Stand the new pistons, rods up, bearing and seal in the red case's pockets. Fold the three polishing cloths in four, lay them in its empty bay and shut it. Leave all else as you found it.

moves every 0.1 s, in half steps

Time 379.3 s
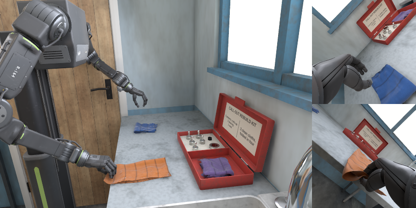C516 R450625434537593504592463509000t514539600i518549604m503550604r490548602l477549592e385539386 L475590554514599499401514508023t513478604i517443605m503443605r489443602l477442592e393514596

Rm501492497r500498500l500498500
Rt503518490i494485494r500498500
Rm500493498r500498500l500498500
Ri494485494
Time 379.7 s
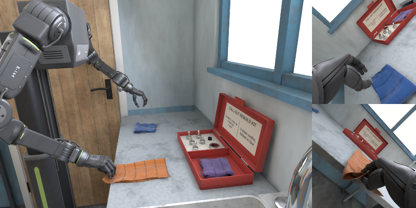C516 R449625434537593504592462509000t511543599i519548604m503549604r490545603l476547592e385538386 L475590554514599499401514508023t513478604i517443605m503443605r489443602l477442592e393514596

Rt505517489i497483492m501492497r500498500l500498500
Rt506518489i500482492
Rm502491496
Rt505518489
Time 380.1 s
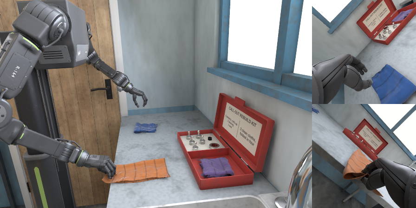C516 R449625434537593504592462509000t511543599i518547605m503549604r490544603l476545592e385538386 L475590554514599499401514508023t513478604i517443605m503443605r489443602l477442592e393514596

Ri498482492
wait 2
Rt506519489r500499500
R502496500500500502500l501499500
R504490500500500504500m501490496
